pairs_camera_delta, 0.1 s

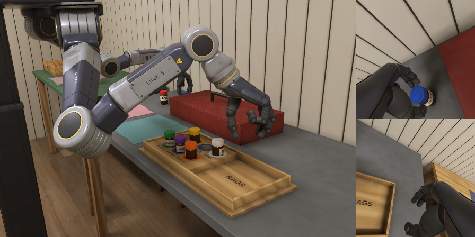R 159 31 750, 3 95 31, 98 -9 16, 42, tips 15 18 124, 24 76 125, 6 76 125, -10 40 66, -21 39 60. L 32 -131 1685, 3 95 32, -67 25 -69, 46, tips 15 -16 124, 23 -77 126, 6 -77 126, -10 -40 66, -21 -39 59. Base. Camera 474, -4 -95 -32

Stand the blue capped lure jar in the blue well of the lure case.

R: position x=+0 y=+0 z=+0 thumb thumb_x=+0 thumb_y=+0 thumb_z=+0 middle middle_x=+0 middle_y=+0 middle_z=+0 ring ring_x=+0 ring_y=+0 ring_z=+0 little little_x=-1 little_y=+0 little_z=-1 | L: position x=+1 y=+0 z=+0 grip=-17 thumb thumb_x=+0 thumb_y=-12 thumb_z=+0 index index_x=+0 index_y=+12 index_z=+0 middle middle_x=+0 middle_y=+12 middle_z=+0 ring ring_x=+0 ring_y=+0 ring_z=+0 little little_x=+0 little_y=+0 little_z=+0 | base forward=+0 left=+0 turn_left=+0.0
